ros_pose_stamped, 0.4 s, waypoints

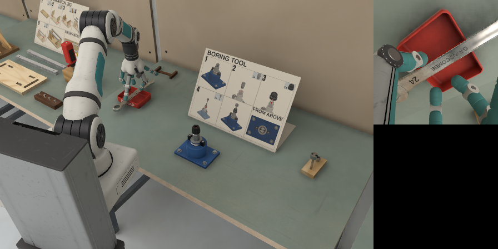R 700 216 899, 1 4 -100, 18 98 4, 44, tips 0 -30 147, 113 -36 129, 18 24 146, -18 24 146, -112 -37 130. Base. Camera -519 -583 1864, 70 32 -64, 38 -92 -5
pose: {position: {x: 0.7001, y: 0.2161, z: 0.8987}, orientation: {x: 0.091, y: 0.996, z: 0.022, w: 0.003}}
gripper: {position: 0.0443}
thumb: {thumb_x: 0.0000, thumb_y: -0.0303, thumb_z: 0.1465}
index: {index_x: 0.1127, index_y: -0.0363, index_z: 0.1292}
middle: {middle_x: 0.0178, middle_y: 0.0244, middle_z: 0.1464}
ring: {ring_x: -0.0177, ring_y: 0.0242, ring_z: 0.1463}
little: {little_x: -0.1125, little_y: -0.0366, little_z: 0.1295}
base: {forward: 0.0000, left: 0.0000, turn_left: 0.000}

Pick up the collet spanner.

pose: {position: {x: 0.7003, y: 0.2178, z: 0.9148}, orientation: {x: 0.091, y: 0.996, z: 0.003, w: 0.003}}
gripper: {position: 0.0445}
thumb: {thumb_x: 0.0000, thumb_y: -0.0305, thumb_z: 0.1464}
index: {index_x: 0.1129, index_y: -0.0363, index_z: 0.1290}
middle: {middle_x: 0.0171, middle_y: 0.0243, middle_z: 0.1463}
ring: {ring_x: -0.0177, ring_y: 0.0243, ring_z: 0.1462}
little: {little_x: -0.1125, little_y: -0.0365, little_z: 0.1297}
base: {forward: 0.0000, left: 0.0001, turn_left: 0.000}
